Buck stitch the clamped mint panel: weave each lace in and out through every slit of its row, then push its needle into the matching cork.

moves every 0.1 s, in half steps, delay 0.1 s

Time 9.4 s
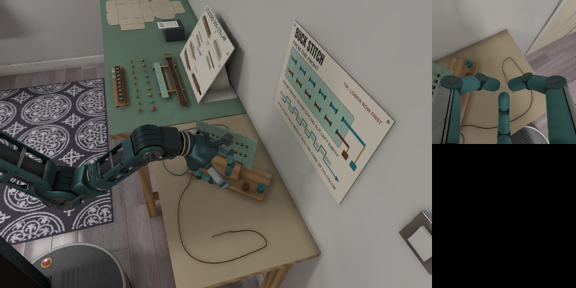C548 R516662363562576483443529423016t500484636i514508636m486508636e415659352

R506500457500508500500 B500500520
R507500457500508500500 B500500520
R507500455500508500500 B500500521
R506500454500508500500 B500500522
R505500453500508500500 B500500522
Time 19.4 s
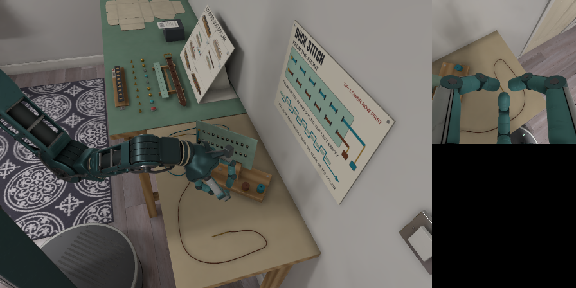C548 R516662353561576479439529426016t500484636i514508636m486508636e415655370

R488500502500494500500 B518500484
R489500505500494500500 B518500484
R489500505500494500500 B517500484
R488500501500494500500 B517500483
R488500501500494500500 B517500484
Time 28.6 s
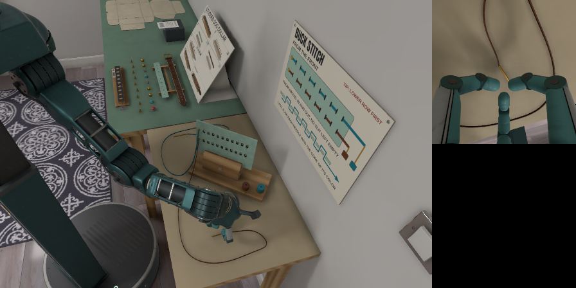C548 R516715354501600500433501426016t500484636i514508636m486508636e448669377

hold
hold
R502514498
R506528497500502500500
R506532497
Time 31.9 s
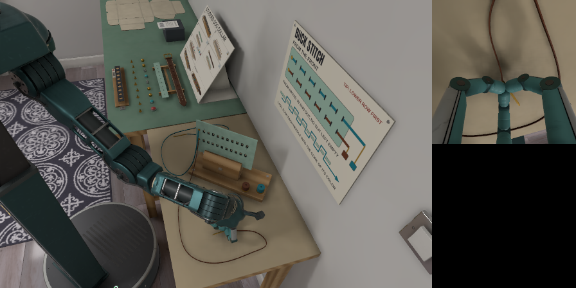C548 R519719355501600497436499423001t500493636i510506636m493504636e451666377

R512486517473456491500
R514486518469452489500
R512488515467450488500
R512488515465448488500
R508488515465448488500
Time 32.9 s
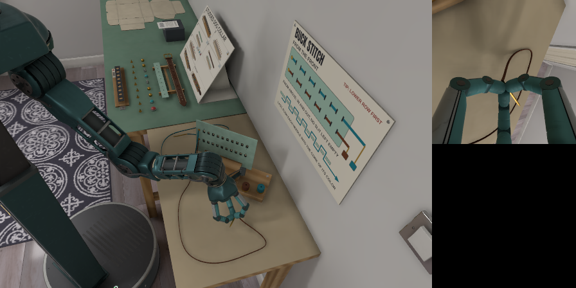C548 R526711362543581460510452413001t500493636i510506636m493504636e446680393

R492492523463448490500
R489490527465448490500
R483490526465450492500
R481490530462450494500
R478492534462448496500
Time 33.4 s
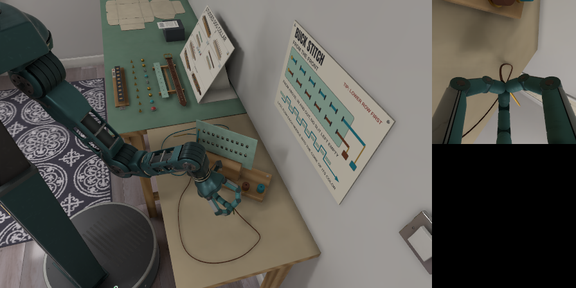C548 R524708369569563463539425446001t500493636i510506636m493504636e436690399

R476492536462448498500
R472490539462448498500
R470490541462448498500
R467492543464448500500
R467492543464448502500
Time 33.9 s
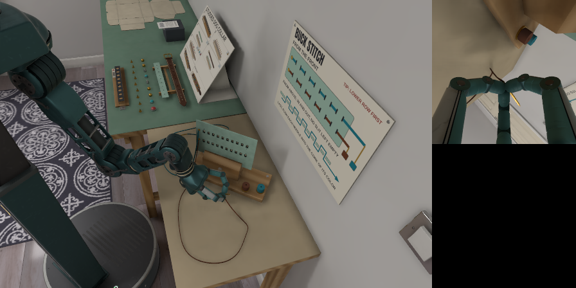C548 R517705379584550481551414498001t500493636i510506636m493504636e424697405

R465492545462448502500
R465492545462450502500
R463492544461450504500
R463492544461450504500
R465492545461450506500
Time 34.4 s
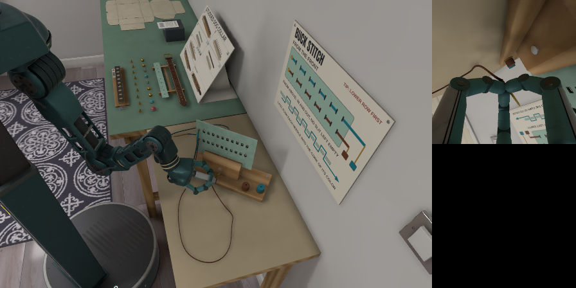C548 R508703391587550505541424550001t500493636i510506636m493504636e414701409

R467492545461450506500
R471492543461450504500
R474490539466454502500
R478490534470460503500
R483492528476468503500
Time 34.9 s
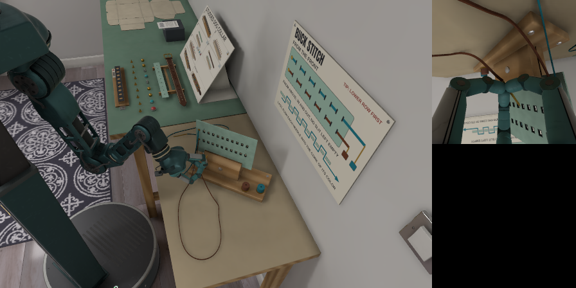C548 R499701403578559523513449585001t500493636i510506636m493504636e408702412

R490494521482478502500
R495496513488484501500t500508493i486492490m512493490
Rt500506495i489493493m509495493
Rt500503497i492495496m505497496
R500500500t500502498i494497497m503498497
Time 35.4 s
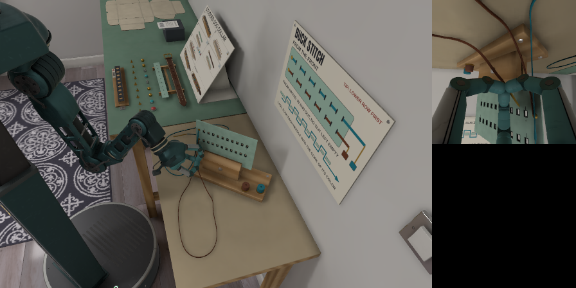C548 R496700408572564528496463593000t500493636i509505636m494504636e407703413

hold
R500498502
R501492510498500502500
R504486519496502502500
R506486519t500503497i493496496m505497496
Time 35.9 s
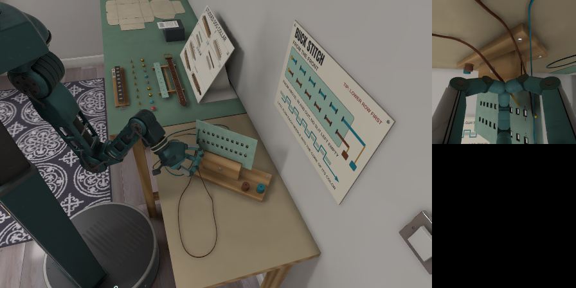C548 R496699409571564528496464593001t500493636i509505636m493504636e408702413

R506488515t500504497i492495495m506497495
R505488511t500505496i491495494
R505490511m507496494
R505490511502500500500i490494493m508496493
R505490513t500506495i489494493m508495493
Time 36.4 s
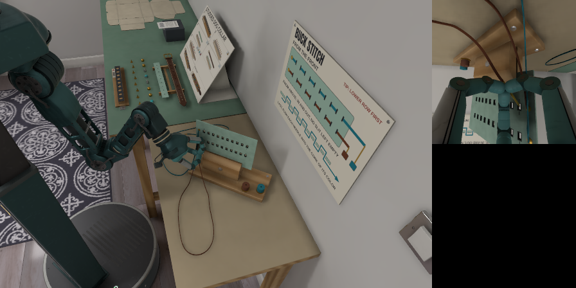C548 R498696413571565527497465594001t500493636i509505636m493504636e412701414

R505490513504498498500
R505490513506498499500t500507494i488493491m509495491
R505492509506500497500m510494491
R503496508506500497500t500508493i486492490m511494490
R501500506511500495500
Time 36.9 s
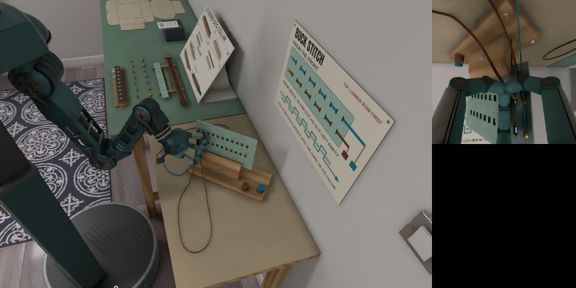C548 R499693416572563529496461592000t500493636i509505636m493504636e415701415

R502502502515500494500t500509493i485491489m512493489
R500502502513500493500
R500502502511500495500t500510492i485491488m513492488
Rt500507494i488493491m510494491
Rt500505496i491495494m507496494
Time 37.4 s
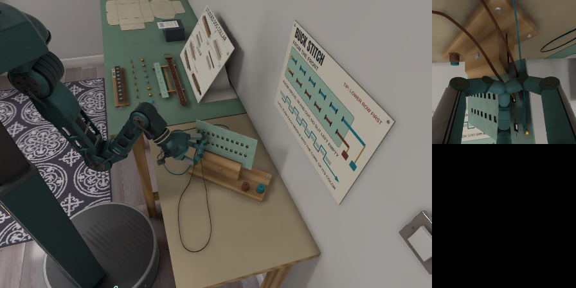C548 R499693417575556536494452588000t500493636i509505636m494504636e411702414

Rt500502498i494497497m503498497
hold
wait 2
R502502502
R502506500
R502508500
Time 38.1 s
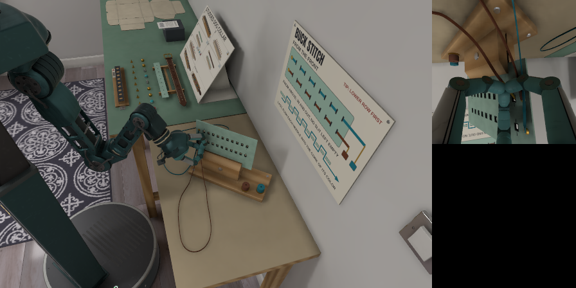C548 R499693417575555536494452587000t500493636i509505636m494504636e411702413

R500512496
R499516494t500502499m503498498
R497520490i495497498
R495524487t500501500m502499499
R496528485i496498499
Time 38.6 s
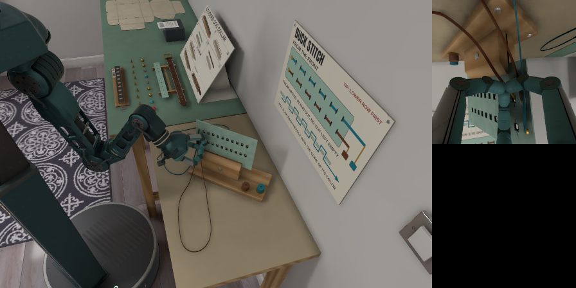C548 R499694417576554536493452587001t500493636i510506636m493504636e410702413

R496528483m502499499
hold
Rt500500499i498499499m502499499
Rt500501499
hold
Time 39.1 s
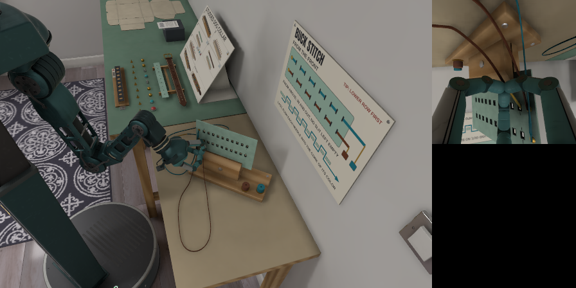C548 R499697414575555536494451587001t500492636i508505636m492504636e407703413

hold
hold
hold
hold
hold
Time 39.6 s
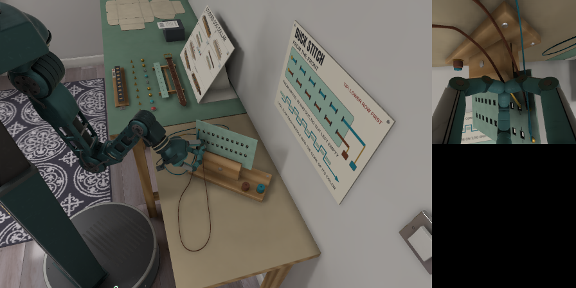C548 R499697414575555536494451587001t500492636i508505636m492504636e407703413

R500492500504496498500t500502499i497498498m503498498
R500482500506494497500t500504497i495497496m505497496
R502476504509492495500t500505497i493496495m507496495
R503474508511490495500
R505478511509490495500
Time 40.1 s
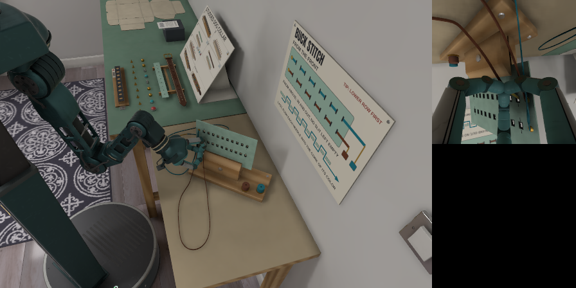C548 R499693415575551542489447584000t500493636i507504636m493504636e408702412

R505484511506492497500t500505497m507496495
R503488508506494497500
R503490506506494497500
R503492506504494498500
R503492506504496498500
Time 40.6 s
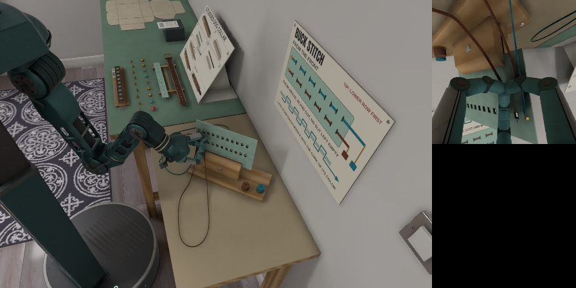C548 R500689418573546550481443580000t500493636i507504636m493504636e411702411

R501492506504496498500
R501492506
R501492506
R501492506
R502492504
